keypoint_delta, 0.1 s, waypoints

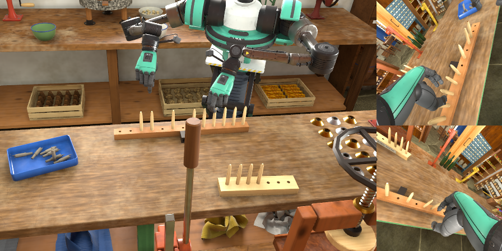R -105 733 1244, 0 100 0, -10 0 -99, 19, tips 15 23 125, 15 70 125, 6 44 74, -10 41 66, -21 39 59. L 152 788 1214, 2 100 5, 50 -5 87, 30, tips 15 -24 124, 24 -69 125, 6 -70 125, -10 -40 66, -21 -39 60. Base. Camera 913, 3 59 81, 100 -6 0

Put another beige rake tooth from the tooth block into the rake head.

R500499501501501503500501494t500500500i500500501m500500499r500501500l500500500 L498476500501500496506500504t500499500i500500500m500500500r500500500l500500500 B500500500
